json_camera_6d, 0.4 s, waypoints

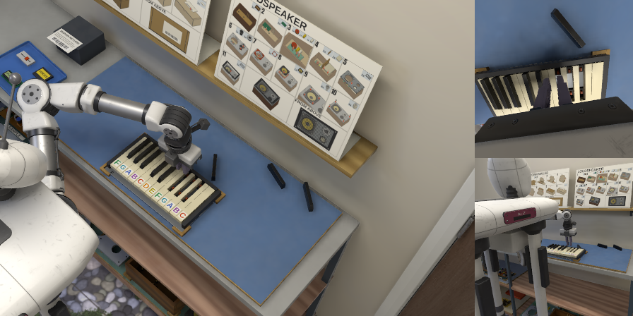R -151 25 1703, 0 51 86, 81 50 -30, 14. Base. Camera 1480, 7 -58 -81
{"arm": {"position": [-0.151, 0.025, 1.703], "rotation": [0.583, -0.699, 0.413, 0.812, 0.501, -0.299], "gripper": 0.014}, "base": [0.000, 0.000, 0.000]}

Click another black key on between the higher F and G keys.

{"arm": {"position": [0.014, 0.053, 1.704], "rotation": [0.224, -0.879, 0.422, 0.962, 0.131, -0.239], "gripper": 0.024}, "base": [0.000, 0.000, 0.000]}
